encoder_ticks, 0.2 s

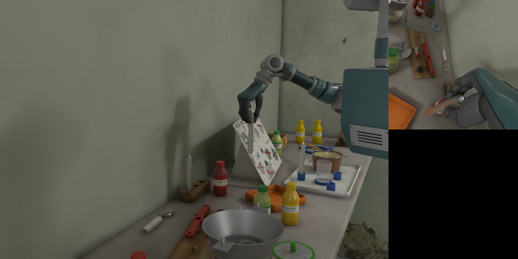R joints 73 33 -55 95 93 -83 -25, 532 -10 293, 1 0 -100, 13 99 0, 10, tips 15 33 124, 23 59 125, 6 58 125, -10 43 56, -22 42 51. Torso joints 732. Base. Camera -404 1025 540, 76 -62 -20, -63 -77 -1
2883,2424,1426,3130,3105,1103,1764,10,15,33,124,23,59,125,6,58,125,-10,43,56,-22,42,51,732,0,0,2048

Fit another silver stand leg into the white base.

2845,2491,1457,3174,3189,1051,1646,0,16,45,120,23,53,123,6,52,122,-10,43,56,-21,41,52,732,0,0,2048
